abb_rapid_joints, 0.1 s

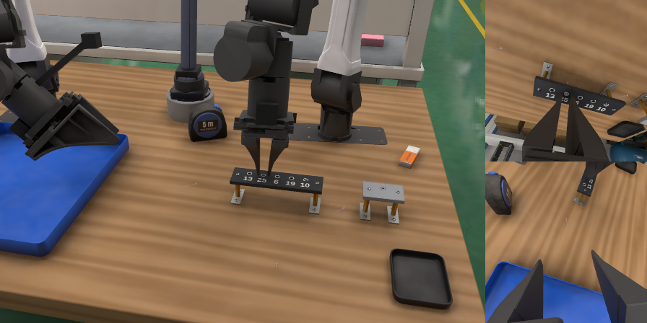R joints 21 -5 132 36 50 88, 270 -67 99, -1 68 -74, 88 36 32, 75. L joints 29 -9 127 46 98 30, 283 175 59, 31 -2 -95, -2 100 -3, 13. Camera 892 211 469, -83 -9 -55, -11 99 0
T_ROB_R: MoveAbsJ [21.0,-5.4,132.2,35.6,50.5,88.4], vmax, fine, tool0;
T_ROB_R: g_MoveTo 75.0;
T_ROB_L: MoveAbsJ [29.4,-9.2,126.8,46.0,97.6,29.8], vmax, fine, tool0;
T_ROB_L: g_MoveTo 12.9;

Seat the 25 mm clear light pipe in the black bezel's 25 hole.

T_ROB_R: MoveAbsJ [21.8,-6.1,130.4,35.9,53.2,80.3], vmax, fine, tool0;
